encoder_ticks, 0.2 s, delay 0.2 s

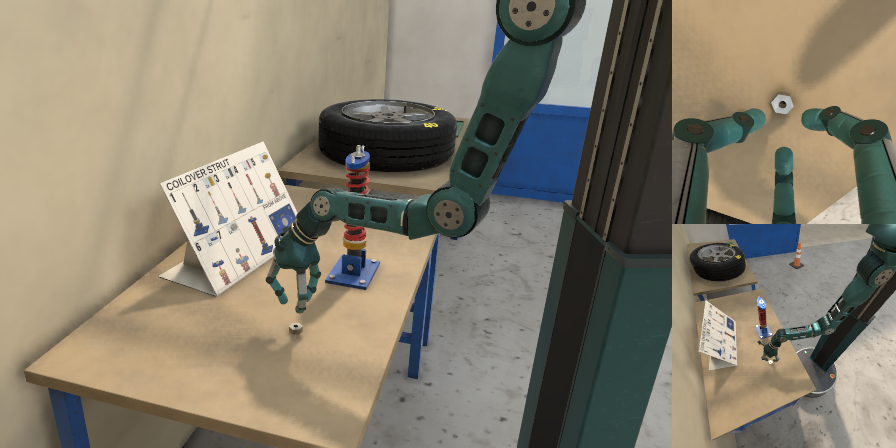R joints 33 9 76 15 -47 156, 436 -210 781, 0 0 -100, -96 28 0, 39, tips 0 -28 152, 24 14 152, -24 14 152. Torso joints 766. Base. Camera 408 874 1450, -4 -91 -41, -100 4 2
2428,2147,2917,2220,1512,3825,39,0,-28,152,24,14,152,-24,14,152,766,0,0,2048

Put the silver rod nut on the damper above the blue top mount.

2436,2177,2783,2286,1599,3728,39,0,-28,153,24,14,153,-24,14,152,766,0,0,2048
